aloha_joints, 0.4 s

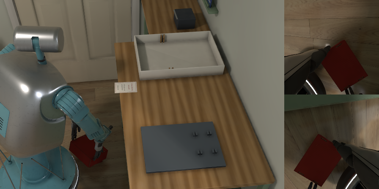R joints 44 5 -64 31 68 -44 113, 383 -46 203, -3 84 -55, -36 -52 -77, 29, tips 56 104 75, 26 143 96, 5 153 102. L joints 44 4 -63 32 66 -43 113, 385 39 205, -2 -84 -54, 35 -51 79, 30, tips 55 -104 74, 27 -145 95, 4 -154 102. Torso joints 21. Base. Camera -345 -1144 2049, 51 46 -73, 68 -73 1
[0.766, 0.078, -1.099, 0.562, 1.159, -0.748, 1.977, 0.32, 0.055, -0.104, 0.074, 0.027, -0.145, 0.095, 0.004, -0.154, 0.102, 0.776, 0.080, -1.112, 0.546, 1.178, -0.764, 1.975, 0.31, 0.056, 0.104, 0.075, 0.026, 0.143, 0.096, 0.005, 0.153, 0.102, 0.021, 0.000, 0.000, 0.000]

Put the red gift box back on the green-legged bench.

[0.779, 0.084, -1.088, 0.581, 1.167, -0.762, 1.978, 0.28, 0.055, -0.104, 0.075, 0.027, -0.145, 0.096, 0.005, -0.146, 0.109, 0.792, 0.079, -1.095, 0.550, 1.193, -0.774, 1.959, 0.27, 0.056, 0.104, 0.075, 0.026, 0.144, 0.096, 0.006, 0.145, 0.110, 0.021, 0.000, 0.000, 0.000]
